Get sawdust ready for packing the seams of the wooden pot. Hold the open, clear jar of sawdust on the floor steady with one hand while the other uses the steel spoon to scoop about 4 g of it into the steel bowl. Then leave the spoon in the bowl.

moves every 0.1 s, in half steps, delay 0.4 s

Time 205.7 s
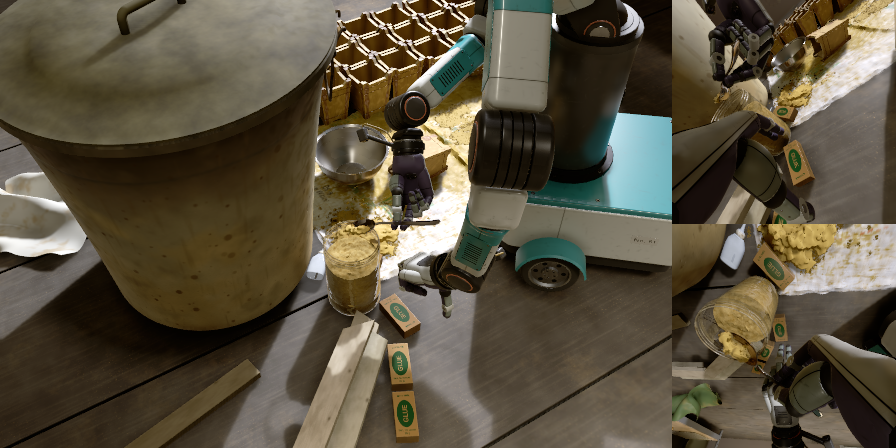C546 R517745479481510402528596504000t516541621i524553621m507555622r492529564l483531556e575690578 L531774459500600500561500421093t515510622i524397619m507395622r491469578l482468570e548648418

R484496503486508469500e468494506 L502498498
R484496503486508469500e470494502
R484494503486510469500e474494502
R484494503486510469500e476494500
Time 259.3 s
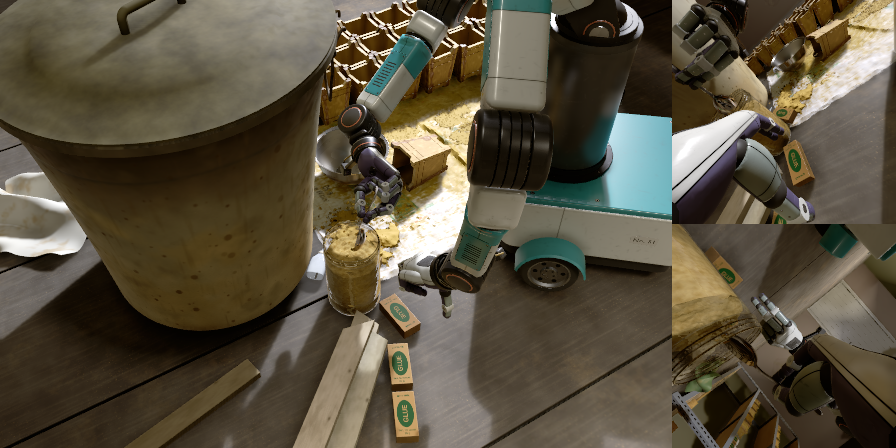C546 R502738479458497409587526459000t515541621i524553621m506555623r492529564l483531556e547685581 L531774459500600500561500421093t515510622i524397619m507395622r491469578l482468570e547648418

R527500544516482527500
R530508552518482525500e482482561
R530512554520482527500
R528514554520482527500
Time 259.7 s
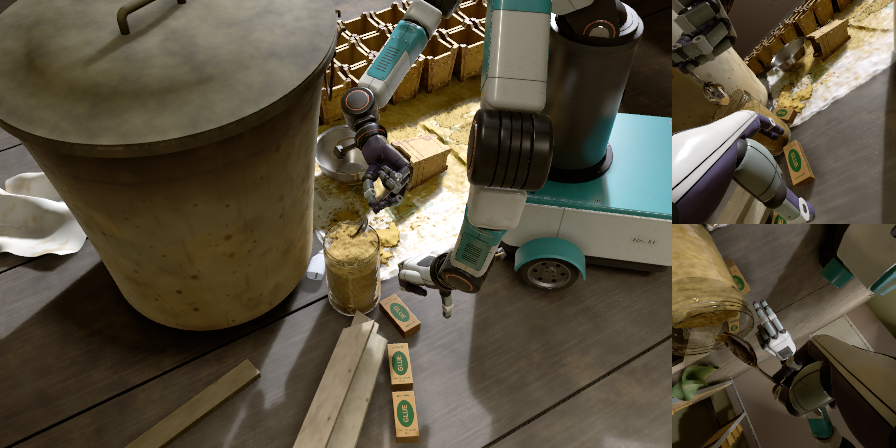C546 R508732481473497404582551475000t515541621i524553621m506555623r492529564l483531556e545684591 L531774459500600500561500421093t515510622i524397619m507395622r491469578l482468570e547648418

R524522554522486525500
R518532551524488524500
R513544547524490524500
R507556544526492524500
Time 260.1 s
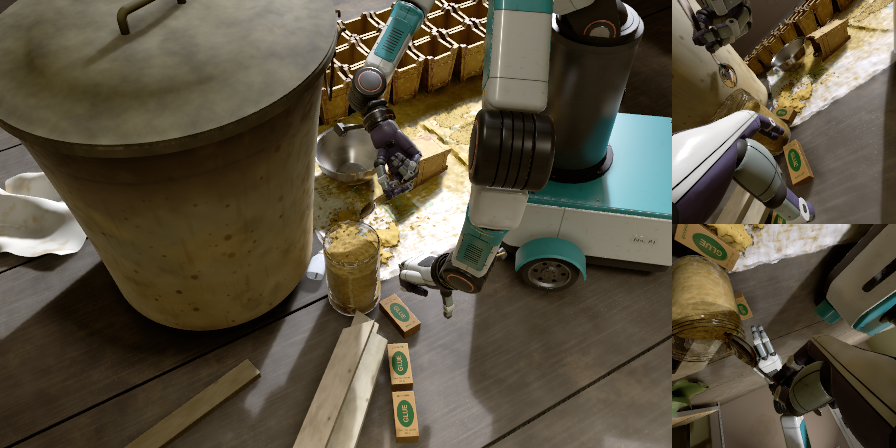C546 R515734492486506401572569494000t515541621i524553621m506555623r492529564l483531556e542680604 L531774459500600500561500421093t515510622i524397619m507395622r491469578l482468570e548648418

R505566542528494524500
R503570538528494524500
R501574536528494524500e533524486
R500576534528494524500e558536476
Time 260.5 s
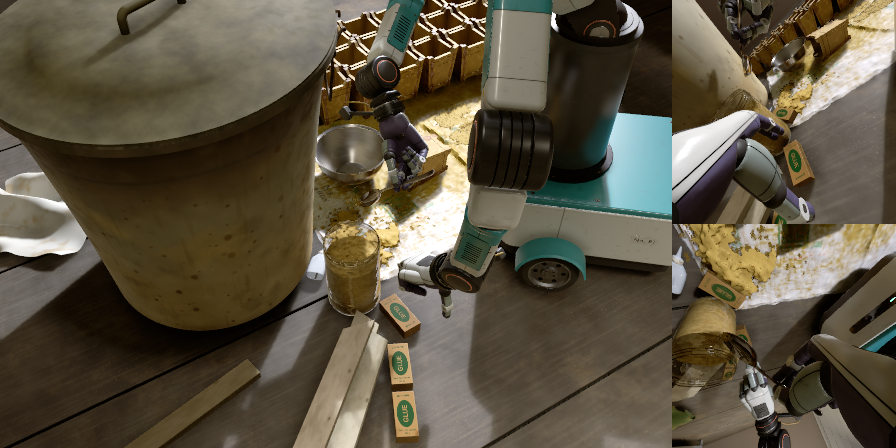C546 R519742503492522403557581513000t515541621i524553621m506555623r492529564l483531556e540677613 L531774460500600500561500421093t515510622i524397619m507395622r491469578l482468570e547648418

R502582534531494520500e564538463
R500588532533494518500e558534448
R502592530531494514500e551530434
R504590524529494510500e535520427
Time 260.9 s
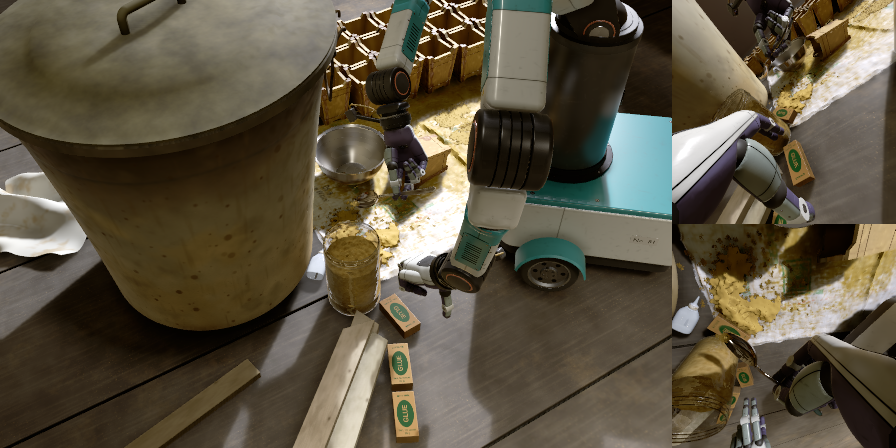C546 R520758512492540409540585533000t515541621i524553621m506555623r492529564l483531556e543679612 L531774459500600500561500421093t515510622i524397619m507395622r491469578l482468570e547648418

R505582514523496506500e511512431
R502568504512498503500e495504436
R501550492506500502500e492500440
R501536480e490496441
